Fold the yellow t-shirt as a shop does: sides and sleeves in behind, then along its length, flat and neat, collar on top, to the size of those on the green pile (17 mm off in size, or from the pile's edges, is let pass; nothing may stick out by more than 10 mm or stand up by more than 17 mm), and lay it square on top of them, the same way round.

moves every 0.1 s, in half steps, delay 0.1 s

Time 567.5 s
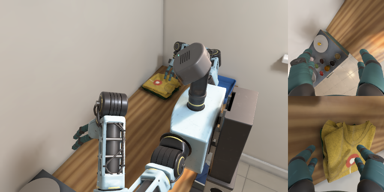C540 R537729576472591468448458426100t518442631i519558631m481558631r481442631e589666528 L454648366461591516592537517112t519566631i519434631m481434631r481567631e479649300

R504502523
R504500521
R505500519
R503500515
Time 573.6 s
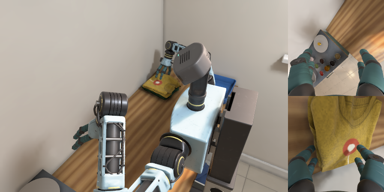C540 R523729581471591471449460424100t518442631i519558631m481558631r481442631e576670531 L454648366461591516592537517112t519566631i519434631m481434631r481567631e479649300

R510498510
R511496506502500500500
R513494504502500498500
R520490500503500496500
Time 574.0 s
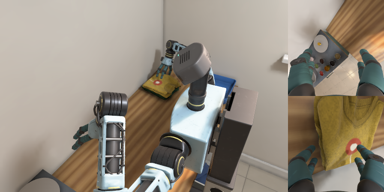C540 R524729583471591471448460424100t518442631i519558631m481558631r481442631e575670531 L454648366461591516592537517112t519566631i519434631m481434631r481567631e479649300

R525486496503500496500
R530482493503500494500
R532478490
R535476488503500496500
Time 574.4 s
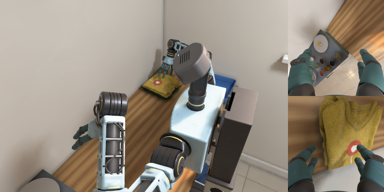C540 R528727583473592473448462424100t518442631i519558631m481558631r481442631e579669531 L454648366461591516592537517112t519566631i519434631m481434631r481567631e479649300

R535474486503500496500
R535476486
R533476486501500496500
R531478487
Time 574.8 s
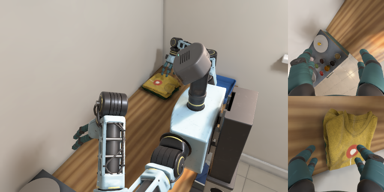C540 R534723581475593474447465423100t518442631i519558631m481558631r481442631e585667529 L454648366461591516592537517112t519566631i519434631m481434631r481567631e479649300

R526480489501500496500
R518486491
hold
hold
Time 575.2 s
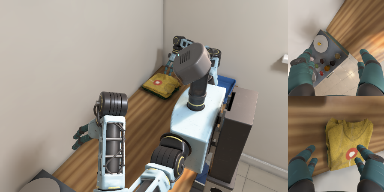C540 R538720580477594475446466423100t518442631i519558631m481558631r481442631e590665528 L454648366461591516592537517112t519566631i519434631m481434631r481567631e479649300

hold
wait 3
R500500498t500512500i500488500m500488500r500512500
R500502500500500502500
R498504500t500511500i500488500m500488500r500512500
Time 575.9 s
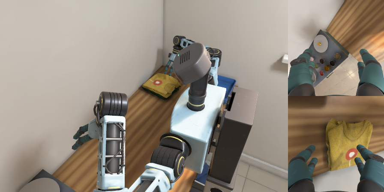C540 R538720579477594474446466423096t518444631i519557631m481556631r481444631e590665528 L454648366461591516592537517112t519566631i519434631m481434631r481567631e479649300

R498504500498500502500t500511500i500489500m500488500r500512500
R498504502t500512500i500488500m500488500r500512500
R498506502498500502500t500511500i500488500m500488500r500512500
R496508501498500502500t500505500i500489500m500494500r500510500
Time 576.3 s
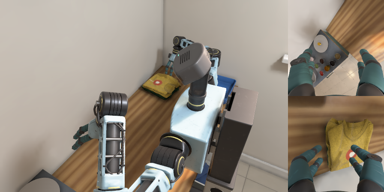C540 R538721580477594473446465423066t518460631i519542631m481541631r481459631e589665528 L454648366461591516592537517112t519566631i519434631m481434631r481567631e479649300

R496508501498500502500t500505500i500495500m500495500r500505500
R496508501496500501500t500501500i500499500m500499500r500501500
R496508501t500510499i500487498m500486498r500513498
R495508503496500501500t500502500i500498500m500497500r500502500
